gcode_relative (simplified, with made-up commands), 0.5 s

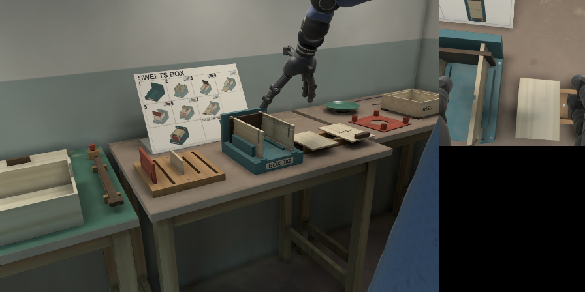R 927 -353 182, 45 0 -89, 3 -100 2, 152, tips 0 -92 176, 15 91 178, -15 91 178. Base. Camera -26 364 467, 84 -40 -35, -44 -89 -4

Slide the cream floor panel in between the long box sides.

G91 G1 X-34.0 Y-65.5 Z-43.1 A-3.4 B-15.2 C3.3 S152.3
